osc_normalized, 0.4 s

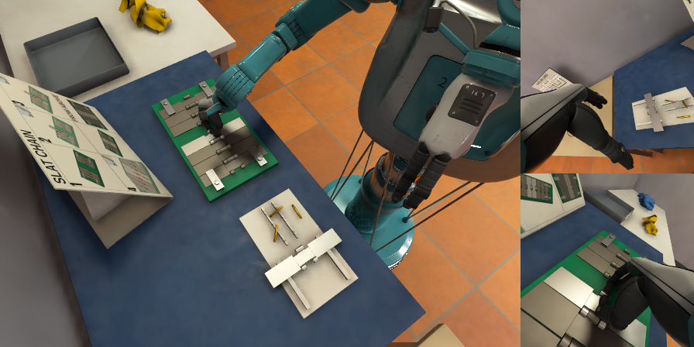R 265 -530 15, 26 5 -96, -42 -89 -16, 2, tips 19 34 107, 19 56 109, 6 45 63. L 341 -58 322, 0 0 -100, -100 0 0, 96, tips 15 12 123, 21 -106 124, 4 -106 125. Base. Camera 644 -133 702, -42 -26 -87, -50 87 -2

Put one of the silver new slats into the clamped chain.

[0.000, 0.000, 0.000, 0.000, 0.000, 0.000, 0.84, 0.003, -0.016, 0.001, 0.000, 0.024, 0.000, 0.000, 0.003, 0.006, 0.000, 0.000, 0.000, 0.000, 0.000, 0.000, -1.00, 0.000, 0.000, 0.000, 0.000, 0.000, 0.000, 0.000, 0.000, 0.000, 0.000, 0.000, 0.000]
